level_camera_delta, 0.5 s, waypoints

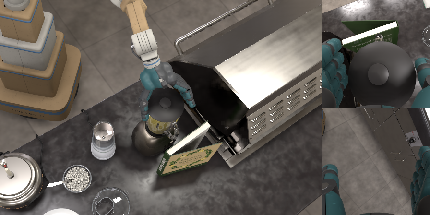R -852 1541 759, 36 89 -29, 3 -32 -95, 156, tips 0 -96 181, 43 93 184, 14 93 184, -14 93 184, -43 93 184. L 207 1369 653, 41 77 -49, -89 20 -41, 146, tips 0 94 177, 43 -78 183, 14 -78 183, -14 -78 183, -43 -78 183. Camera 1739, 12 90 42, 99 -13 0

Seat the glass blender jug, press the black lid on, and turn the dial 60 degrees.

R500500500 L500487500500500500507t500498503i500491500m500491500r500491500l500490500
